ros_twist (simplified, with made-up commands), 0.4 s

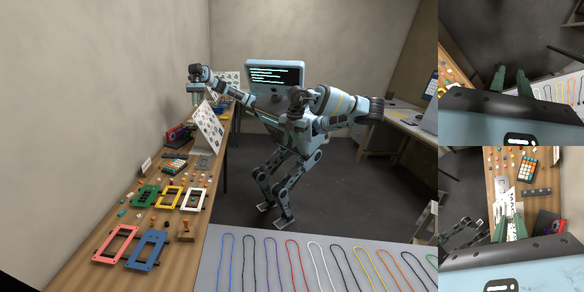R 625 -206 318, 22 39 -89, 87 -48 0, 17. L 433 383 252, -1 0 -100, -34 94 0, 26. Base. Camera 1081 912 645, -43 -78 -46, -87 49 -1

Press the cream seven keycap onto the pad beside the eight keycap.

right_twist: {linear: {x: -0.037, y: -0.268, z: -0.027}, angular: {x: 0.00, y: 0.00, z: -0.13}}
right_gripper: {position: 0.000}
left_twist: {linear: {x: 0.000, y: 0.000, z: 0.000}, angular: {x: 0.00, y: 0.00, z: 0.00}}
left_gripper: {position: 0.026}
cmd_vel: {linear: {x: 0.000, y: 0.000}, angular: {z: 0.000}}
